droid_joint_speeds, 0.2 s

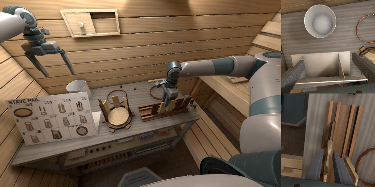R joints 98 56 -106 124 -92 80 -22, 495 -279 1002, 0 0 -100, 100 0 0, 25. L joints 105 37 -91 67 98 -102 31, 723 334 1199, 0 0 -100, 0 -100 0, 128. Torso joints 780. Base. Camera 136 -20 1508, 69 -17 -71, -24 -97 0

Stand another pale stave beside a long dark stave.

[0.00, 0.00, 0.00, -0.01, 0.01, 0.00, 0.00, 1.00, 0.00, 0.00, 0.00, 0.00, 0.00, 0.00, 0.00, 0.00, 0.000, 0.000, 0.000, 0.00]
